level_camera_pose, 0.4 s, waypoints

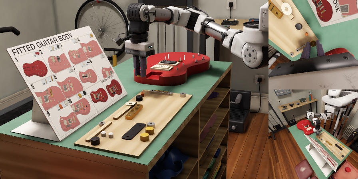R 6 365 1253, 0 100 -1, -69 0 72, 20. Base. Camera 1335, -2 32 95, 100 5 0
R501591563500600499431500572020 B500500500

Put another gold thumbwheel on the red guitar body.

R509590585500600500404500530012
